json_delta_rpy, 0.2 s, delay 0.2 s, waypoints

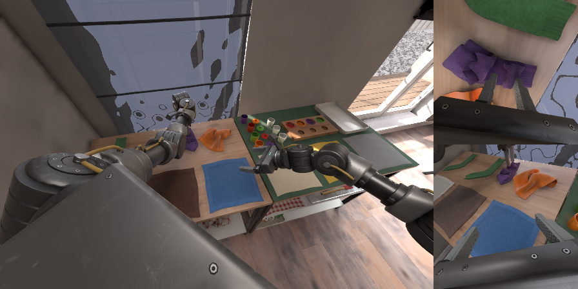R 510 147 889, 0 79 -62, 100 0 0, 110. L 577 574 772, 0 0 -100, 64 77 -1, 34. Base. Head 34 49. Camera 115 44 1420, 54 37 -75, 56 -83 0

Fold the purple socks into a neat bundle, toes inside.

{"right": {"position": {"x": 0.1, "y": 0.2, "z": -0.1}}, "left": {"position": {"x": 2.2, "y": 3.9, "z": -26.0}, "rotation": {"roll": 0.4, "pitch": 0.0, "yaw": 0.1}}, "head": {"pan": -0.1, "tilt": 0.0}}
